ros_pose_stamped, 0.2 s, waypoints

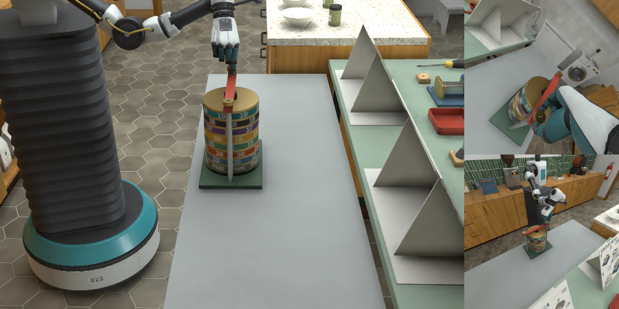R 512 -506 269, 0 1 -100, -16 -99 -1, 12, tips 16 28 124, 15 66 126, 7 45 63, -10 42 56, -22 42 51. Base. Camera 169 -1889 878, 20 82 -54, 97 -25 -2
pose: {position: {x: 0.5125, y: -0.5065, z: 0.2686}, orientation: {x: -0.997, y: 0.081, z: -0.001, w: 0.005}}
gripper: {position: 0.0122}
thumb: {thumb_x: 0.0155, thumb_y: 0.0283, thumb_z: 0.1240}
index: {index_x: 0.0151, index_y: 0.0662, index_z: 0.1257}
middle: {middle_x: 0.0067, middle_y: 0.0448, middle_z: 0.0626}
ring: {ring_x: -0.0097, ring_y: 0.0418, ring_z: 0.0563}
little: {little_x: -0.0219, little_y: 0.0416, little_z: 0.0510}
base: {forward: 0.0000, left: 0.0000, turn_left: 0.000}

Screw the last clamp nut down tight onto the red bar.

pose: {position: {x: 0.5115, y: -0.5068, z: 0.2698}, orientation: {x: -0.986, y: -0.164, z: 0.002, w: 0.001}}
gripper: {position: 0.0163}
thumb: {thumb_x: 0.0155, thumb_y: 0.0243, thumb_z: 0.1240}
index: {index_x: 0.0151, index_y: 0.0693, index_z: 0.1257}
middle: {middle_x: 0.0067, middle_y: 0.0446, middle_z: 0.0632}
ring: {ring_x: -0.0101, ring_y: 0.0412, ring_z: 0.0568}
little: {little_x: -0.0213, little_y: 0.0408, little_z: 0.0516}
base: {forward: 0.0001, left: 0.0000, turn_left: 0.000}
